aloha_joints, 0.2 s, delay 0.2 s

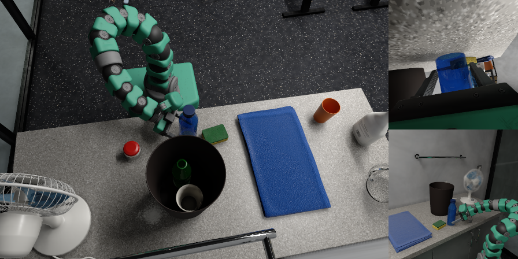R joints 31 -2 29 35 5 15 -88, 394 65 38, 43 77 -47, -87 49 1, 77. Torso joints 83. Camera 849 -24 1039, -41 11 -90, 17 98 4
[0.541, -0.041, 0.509, 0.613, 0.092, 0.261, -1.541, 0.70, 0.083]

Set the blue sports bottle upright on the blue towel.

[0.524, -0.039, 0.510, 0.617, 0.092, 0.247, -1.540, 0.70, 0.083]
